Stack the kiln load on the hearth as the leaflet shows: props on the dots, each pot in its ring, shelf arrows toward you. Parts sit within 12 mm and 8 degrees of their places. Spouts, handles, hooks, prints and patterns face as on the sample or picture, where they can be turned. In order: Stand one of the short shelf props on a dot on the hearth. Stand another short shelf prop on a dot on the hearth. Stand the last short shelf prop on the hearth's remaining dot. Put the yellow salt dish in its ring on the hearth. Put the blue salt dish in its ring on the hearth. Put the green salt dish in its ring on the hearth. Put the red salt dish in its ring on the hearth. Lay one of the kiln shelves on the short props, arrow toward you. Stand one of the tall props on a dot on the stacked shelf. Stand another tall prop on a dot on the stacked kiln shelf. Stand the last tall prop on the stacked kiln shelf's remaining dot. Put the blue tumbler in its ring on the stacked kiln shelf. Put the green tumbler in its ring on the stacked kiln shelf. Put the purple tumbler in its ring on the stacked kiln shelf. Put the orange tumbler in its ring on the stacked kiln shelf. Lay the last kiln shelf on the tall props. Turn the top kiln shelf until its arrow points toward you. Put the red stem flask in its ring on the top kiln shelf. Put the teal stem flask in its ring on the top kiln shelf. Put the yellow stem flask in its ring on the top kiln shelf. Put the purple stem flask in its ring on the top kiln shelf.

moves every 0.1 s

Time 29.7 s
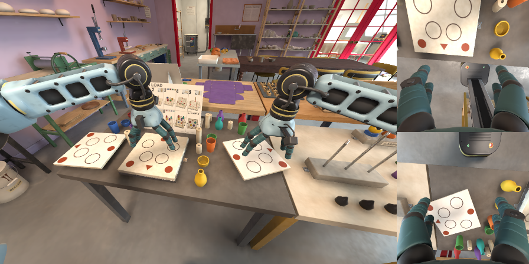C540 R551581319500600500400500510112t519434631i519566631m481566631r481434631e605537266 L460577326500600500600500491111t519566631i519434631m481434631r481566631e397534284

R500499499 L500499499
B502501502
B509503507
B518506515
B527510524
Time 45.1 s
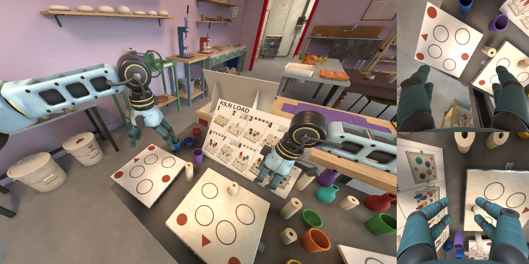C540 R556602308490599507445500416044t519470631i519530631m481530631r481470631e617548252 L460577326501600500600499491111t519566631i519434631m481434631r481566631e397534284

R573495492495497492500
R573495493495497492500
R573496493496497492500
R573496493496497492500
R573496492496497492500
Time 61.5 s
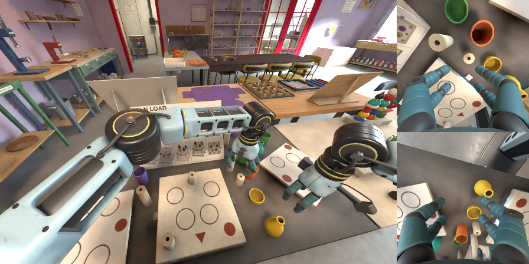C539 R573601290500600500409500459061t519461631i519539631m481538631r481461631e624554235 L536606323500600500581500442044t519530631i519470631m481470631r481530631e464547296

B500512470
B500508481
B500503491
hold
hold
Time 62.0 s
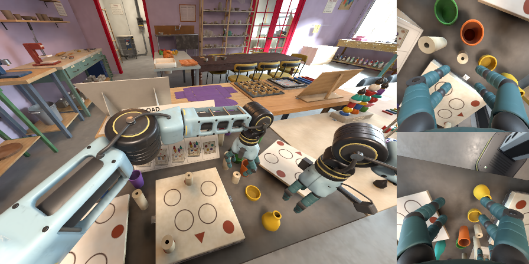C540 R573601290500600500409500459061t519461631i519539631m481538631r481461631e623554233 L536606323500600500581500442044t519530631i519470631m481470631r481530631e464546296

hold
hold
L497511498
L497524498500501500500
L497537498
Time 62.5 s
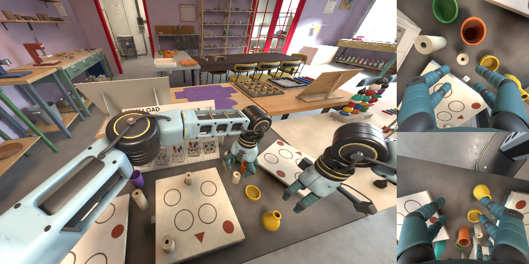C539 R573601290500600500409500459061t519461631i519539631m481538631r481461631e623554233 L536609322500600500581500442044t519530631i519470631m481470631r481530631e464548296

L498543499
L498544499
L498541499
L499533498t500496499i500506499m500506499r500494499
L499524498t500497500i500503500m500503500r500497500
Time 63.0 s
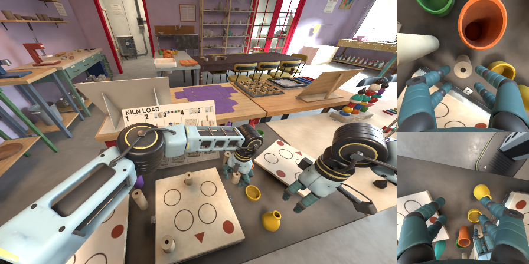C540 R573601290500600500409500459061t519461631i519539631m481538631r481461631e623553233 L536626322499600500581500441039t519528630i519472630m481472630r481528630e465556297

L499514498t500495500i500508499m500508499r500492499
L499506499t500501501i500500501m500500501r500500501
Lt500501501
Lt500495501i500504501m500504501r500496501
Lt500489500i500507500m500507500r500490500
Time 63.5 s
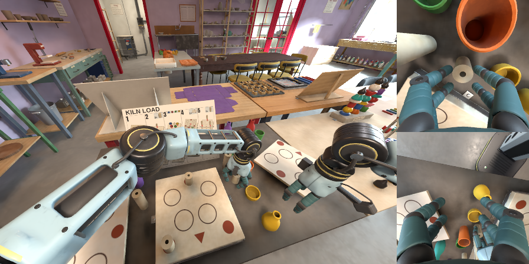C540 R573601290500600500409500459061t519461631i519539631m481538631r481461631e623554233 L536629322500600500581500441032t519524632i519476631m481476631r481524631e465558297

Lt500497499i500504499m500504499r500496499
Lt500494498i500511497m500511497r500490497
Lt500490496i500520493m500517494r500485494
Lt500486495i500523492m500519493r500482493
L499497499i500521492
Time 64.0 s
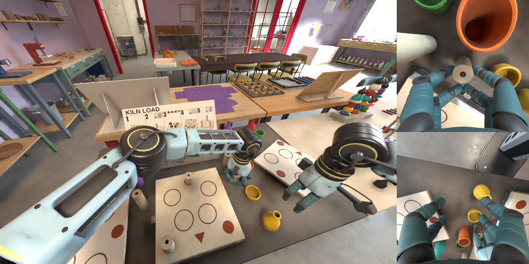C540 R573601290500600500409500459061t519461631i519539631m481538631r481461631e623553233 L536629322500600500581500441026t519521631i519479631m481494626r481507626e465558297

L499489498t500485495i500523492m500508497r500492497
L498478497i500523491
L495466489
L491458479
L485459464
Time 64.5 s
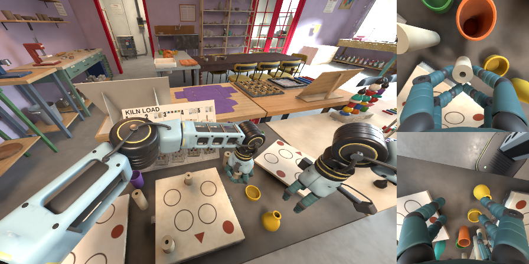C540 R573601290500600500409500459061t519461631i519539631m481538631r481461631e623553233 L534619318500600500581500441026t519521631i519479631m481494626r481506626e462553298

L481465452
L477476442
L475484436
L473492432
L473496432
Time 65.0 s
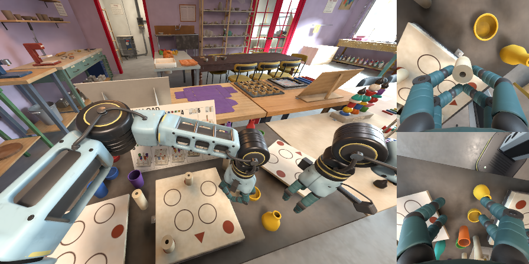C540 R573601290500600500409500459061t519461631i519539631m481538631r481461631e623554233 L526610296500600501581500441026t519521631i519479631m481494626r481506626e451544300

L474499434e488487499
L477502440
L482507454
L487511469
L492510484
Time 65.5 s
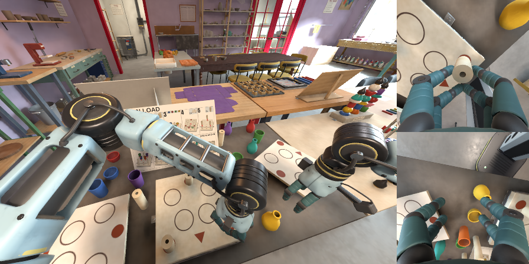C539 R573601290500600500409500459061t519461631i519539631m481538631r481461631e623554234 L518612276500600500581500441026t519521631i519479631m481494626r481506626e448540300

hold
hold
hold
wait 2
L500507499
L500514499
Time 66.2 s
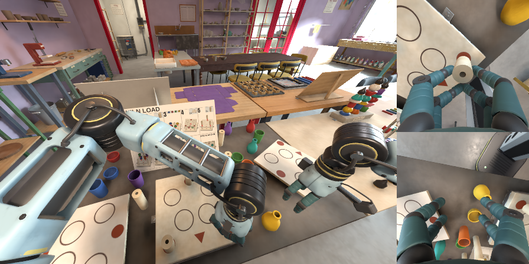C539 R573601290500600500409500459061t519461631i519539631m481538631r481461631e623554233 L518614275500600500581500441026t519521631i519479631m481494626r481506626e448541300

L500517499
L500515499t500489497i500518494m500505498r500495498
Lt500496499i500506498m500502499r500498499
Lt500501500i500499500m500499500r500501500
Lt500503500i500497500m500497500r500503500
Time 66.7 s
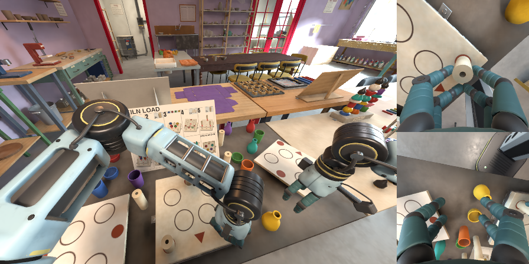C540 R573601290500600500409500459061t519461631i519539631m481538631r481461631e623554233 L518619275500600500581500441028t519522631i519478631m481493627r481507627e449543300

Lt500505500i500495500m500495500r500505500
Lt500510500i500490500m500483503r500517503
Lt500507500i500494500m500482504r500518504
Lt500503500m500484503r500516503
Lm500490502
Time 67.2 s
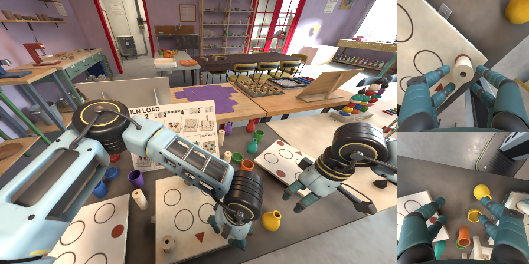C539 R573601290500600500409500459061t519461631i519539631m481538631r481461631e623554233 L518619275500600500581500441045t519531631i519470631m481476630r481524630e449543300

Lt500499500r500505501
R498500500 L499498499
R493503504 L499490499m500498500
R486508510 L498479500r500501500
R476515519 L493470502
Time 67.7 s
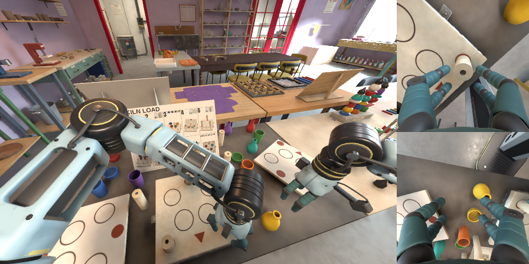C539 R571602292500600500409500459061t519461631i519539631m481538631r481461631e623553236 L518617275500600500581500441044t519530631i519470631m481470631r481529631e449542300

R467521526 L485466506500498500500
R461526532 L469470514500496500500
R458531533 L454476520500495500500t500506500i500494500m500494500r500507500
R460535532501501500500 L442483526500494500500t500509500i500491500m500491500r500509500
R464537527 L436488528500493500500
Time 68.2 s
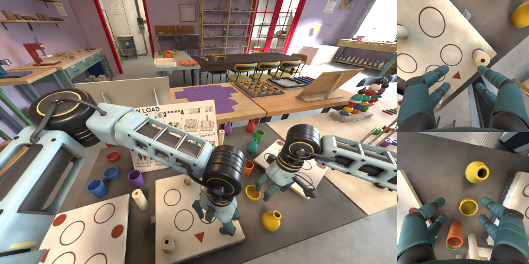C540 R558613304500600499409500459061t519461631i519539631m481539631r481461631e616554255 L506606281501600500584500445053t519535631i519466631m481466631r481534631e433537299

R474535519 L433492529500493501500r500505500
R484529511e489506518 L433495530500493501500
R493519505e494505508 L433497530500493501500
Re497501504 L432498530500492501500
L432498529500492501500
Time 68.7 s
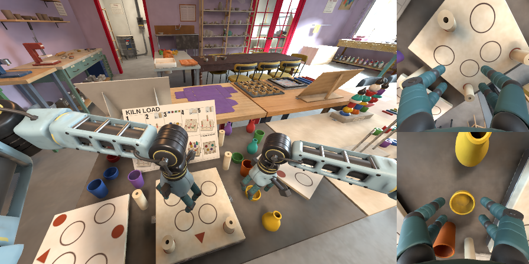C540 R551623309500600500409500460061t519461631i519539631m481539631r481461631e611557263 L480603294501600500589499454061t519539631i519461631m481461631r481539631e404540291

L432498530500492501500
L432498530500492501500
L432499530500492501500
L432498530500492501500e465512459
L432499530500492501500
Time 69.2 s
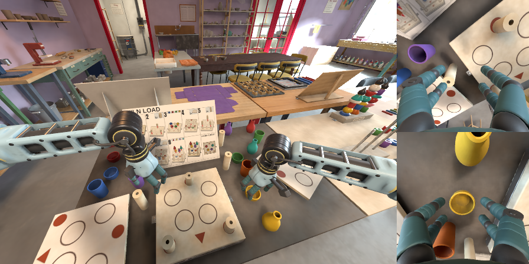C540 R552624309500600500409500460061t519461631i519539631m481539631r481461631e611557263 L454603306501600500593499464061t519539631i519461631m481461631r481539631e384546274

L433498531500492501500
L433498531500492501500
L432499531500492501500
L432501530501492501500
L433505530501492502500
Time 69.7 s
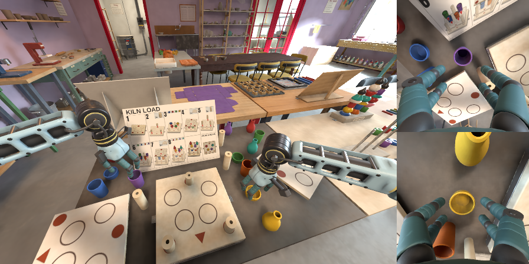C540 R552623309500600500409500460061t519461631i519539631m481539631r481461631e611557263 L430602318502600499596498473061t519539631i519461631m481461631r481539631e376550262

L434510529501492502500
L438518528500493502500
L443527526500493501500
L452538521500493501500
L463546516501494501500e502505504
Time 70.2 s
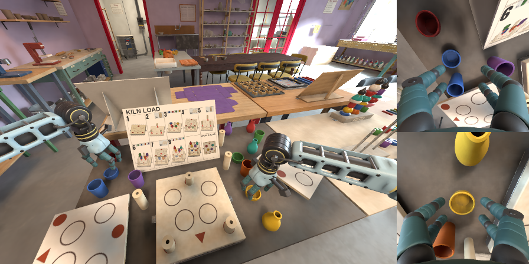C540 R552623309500600500409500460061t519461631i519539631m481539631r481461631e612557263 L404609330501600499599499484061t519539631i519461631m481461631r481539631e375553259

L476545510501495501500e503502506
L486538505501496501500e502503506
L494524502
L498512500501499501500
hold
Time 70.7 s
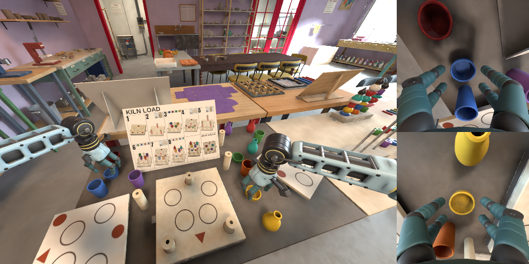C540 R552623309500600500409500460061t519461631i519539631m481539631r481461631e612557263 L397623333501600499599499489061t519539631i519461631m481461631r481539631e375555261

hold
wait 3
R501500499 L501500499
R502500499 L502499499
hold
L502499499
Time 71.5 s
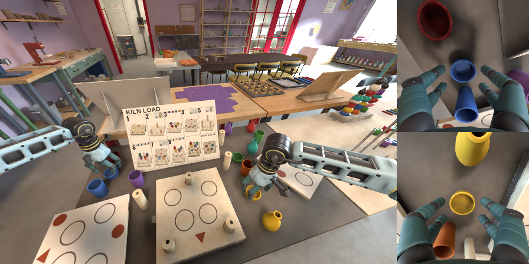C540 R552623309500600500409500460061t519461631i519539631m481539631r481461631e612557263 L397624333500600500599500489061t519539631i519461631m481461631r481539631e375555261

hold
hold
hold
R500507499
R500515499
R500521499
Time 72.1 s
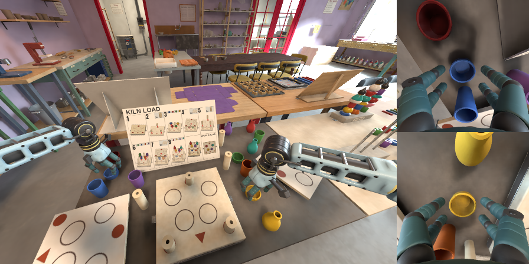C540 R552626309500600500409500460061t519461631i519539631m481539631r481461631e612558263 L398623333500600500599500489061t519539631i519461631m481461631r481539631e375555261

R500521499t500505500i500495500m500496500r500505500
R500517499t500503500m500494500r500506500
R500513499t500504500m500496500r500504500
Rt500505499i500492499m500492499r500508499
R501503499t500501500i500499500m500499500r500501500
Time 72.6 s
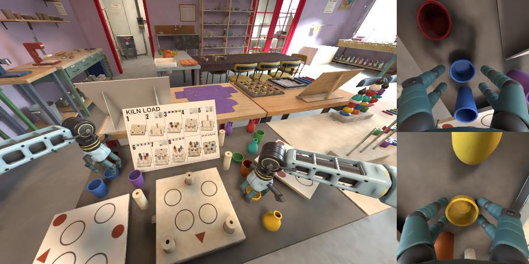C540 R552632309500600500409500460049t519467631i519532631m481532631r481468631e611561263 L398623333500600500599500489061t519539631i519461631m481461631r481539631e375555261

R501501499m500501500r500499500
Rt500505500i500495500m500496500r500505500
Rt500505500i500495500m500495500r500505500
Rt500505500i500495500
Rt500505500i500495500m500496500r500505500
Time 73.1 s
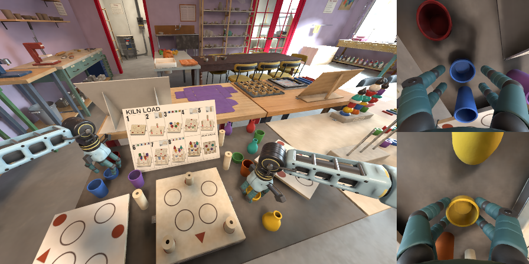C540 R552632309500600500409500460041t519471631i519529631m481529631r481471631e611561263 L398623333500600500599500489061t519539631i519461631m481461631r481539631e375555261

Rt500505500i500499500m500496500r500499500
Rt500503499i500494498m500495499r500505499
Rt500508498i500485496m500487497r500514497
Rt500513496i500477493m500479494r500522494
R500498499t500514496m500479494r500522493
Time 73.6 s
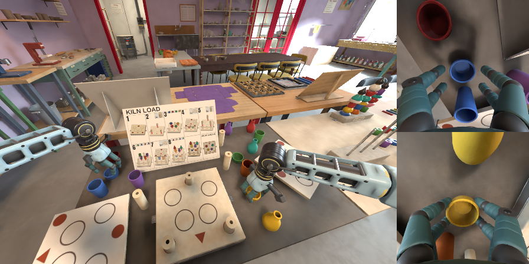C540 R552632309500600500409500460037t519474631i519527631m481526631r481473631e611561263 L398623333500600500599500489061t519539631i519461631m481461631r481539631e375555261

R500490499
R499480499
R494468499
R485461500
R472461501e485484518
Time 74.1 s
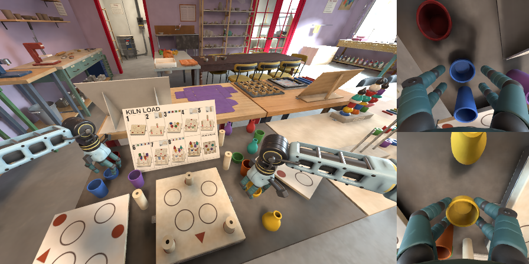C540 R550624309500600500409500460036t519474631i519527631m481526631r481473631e611558264 L398623333500600500599500489061t519539631i519461631m481461631r481539631e375555261

R459465502e478484526
R448474502
R440482502
R435489503
R434495502
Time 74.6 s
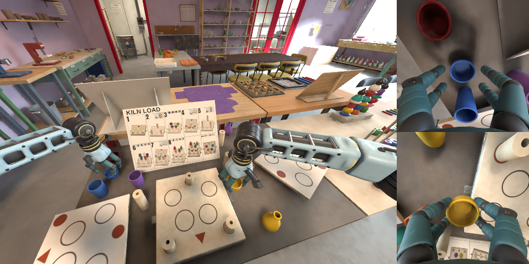C540 R530615310501600500409501460036t519474631i519527631m481526631r481473631e598554276 L398624333500600500599500489061t519539631i519461631m481461631r481539631e375555261

R437499502
R443502501
R458506501
R473510500
R488509500
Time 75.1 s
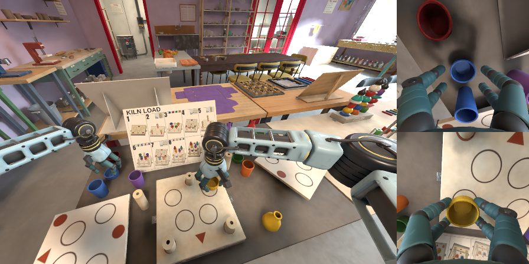C540 R509616311501600500409501460036t519474631i519527631m481526631r481473631e581555286 L398624333500600500599500489061t519539631i519461631m481461631r481539631e376555261

R496506500
hold
R500500499
hold
hold
L500507499
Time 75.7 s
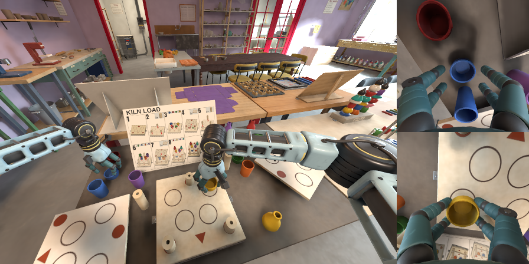C540 R508617312500600500409500460036t519474631i519527631m481526631r481473631e580556287 L398624333500600500599500489061t519539631i519461631m481461631r481539631e376555261

R501501499 L500514500
R501507499 L500520500
R501514499 L500520500t500495500i500505500m500505500r500495500
R501516499 L500517499t500496500i500506500m500506500r500494500
R501514499 L501512499t500496500i500504500m500504500r500496500
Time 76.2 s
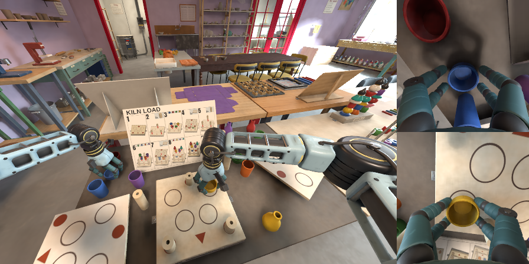C540 R508621312500600500409500460036t519474631i519527631m481526631r481473631e580557287 L398631333500600500599500489054t519535631i519465631m481465631r481535631e376556262

R501509498 L501507499t500495499i500508499m500508499r500492499
Lt500499500i500501500m500501500r500499500
R501501499 Li500499500m500499500r500501500
Rt500509498i500484496m500484496r500516496 Lt500496500i500505500m500504500r500496500
Rt500503499i500494499m500495499r500506499 Lt500495500i500505500m500505500r500495500
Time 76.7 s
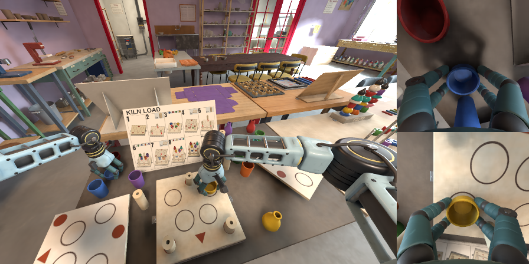C540 R508623312500600500409500460037t519474631i519527631m481527631r481473631e580559287 L398633333500600500599500489045t519531631i519469631m481469631r481531631e376556263

R501500499t500499500i500501500m500501500r500499500
Rt500497500i500503500m500503500r500497500 Lt500496500i500505500m500505500r500495500
Rt500495500i500505500m500505500r500495500 Lt500496500i500499500r500501500
Rt500488500i500512500m500512500r500488500 Lt500498500i500501500m500501500r500499500
Ri500510500m500510500r500490500 Lt500496499i500509498m500508498r500491498
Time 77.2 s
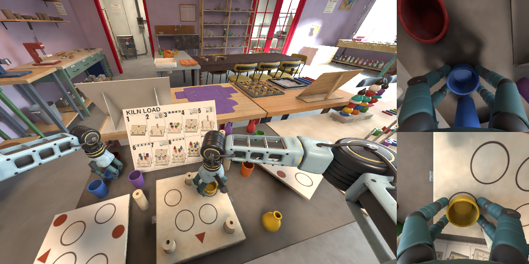C540 R508623312500600500409500460049t519467631i519533631m481532631r481467631e580559287 L398633333500600500599500489040t519527631i519471631m481472631r481530631e376556263

Rt500494500i500506500 Lt500491498i500519495m500516496r500482496
Rr500498500 Lt500487496i500524492m500522493r500477493
Rm500501500 Li500522493
R501498499 L501497499
R501489499 L501489498
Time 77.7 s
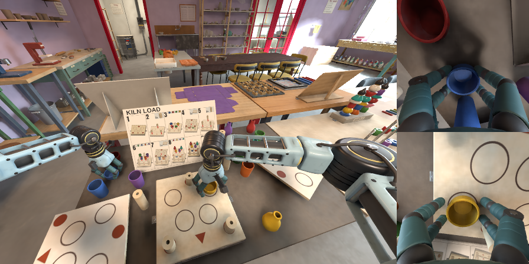C540 R508623312500600500409500460061t519461631i519538631m481539631r481461631e580559287 L398633333500600500599500489036t519526630i519474631m481474631r481528631e376556263

R502479501500501500500 L502478498
R508471507500503500500 L507463496
R517469516500507500500 L514452493
R528468529500511500500 L524449490
R538468539500515500500e514483493 L534453486
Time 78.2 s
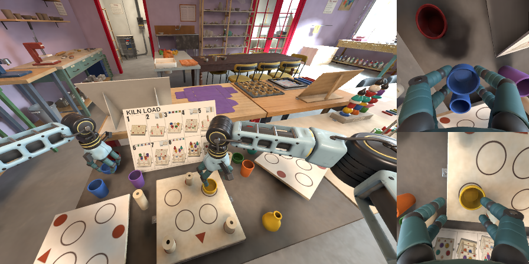C540 R514612318500600500406500467061t519461631i519538631m481539631r481461631e582554286 L402617332500600501599500489036t519526630i519474631m481474631r481528631e375555260

R544469547500518500500 L544460482
R547470550500519500500 L553466478
R547473551501520500500 L559474475
R547478550501520500500 L562481474e508489515
R546488549501519500500 L565487473
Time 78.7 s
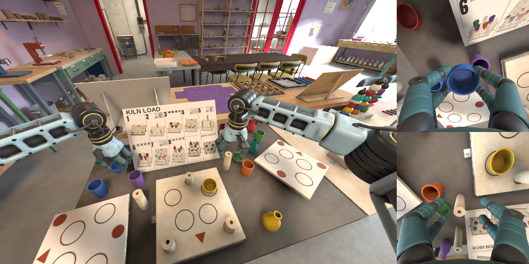C540 R531601338499600500400499493061t519461631i519538631m481539631r481461631e586549284 L423605323500600501599500489036t519526630i519474631m481474631r481528631e376552262

R545500546501518500500 L566490473
R540516541501517499500 L566493472
R534532535501517499500 L566494472
R525546526501516499500 L566497472
R518555518501516499500 L567500472e530485537
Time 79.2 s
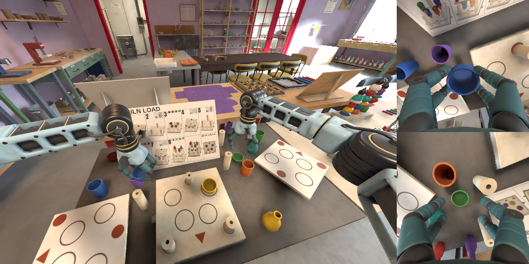C540 R545610353499600499401499516061t519461631i519538631m481539631r481461631e583552285 L449603313500600501599500489036t519526630i519474631m481474631r481528631e382547272

R510552510501513499500 L565506473e535486538
R505543504501510499500 L561512474500500500500
R502527500501506500500 L552522477
R500514499 L542530481
L528533487
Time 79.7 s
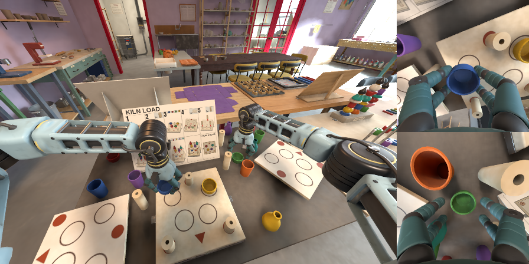C540 R547623355500600500404500528061t519461631i519538631m481539631r481461631e580559286 L470610304499600500599501489036t519526630i519474631m481474631r481528631e396543286

L516531492
L507521496
hold
hold
hold
hold
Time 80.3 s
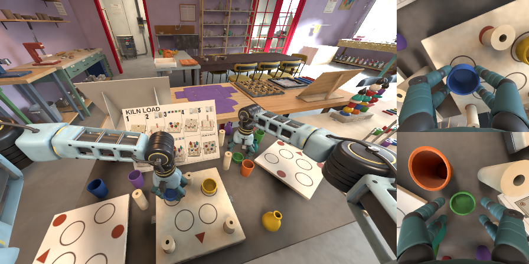C540 R547623355500600500404500528061t519461631i519538631m481539631r481461631e581559286 L473617303500600500599500489036t519526630i519474631m481474631r481528631e400546289

R500507499
R500515500 L500501499
R500522500 L501507499
R500523499t500505500i500496500m500495500r500505500 L501514500
R500519499i500494500m500494500r500506500 L501517500
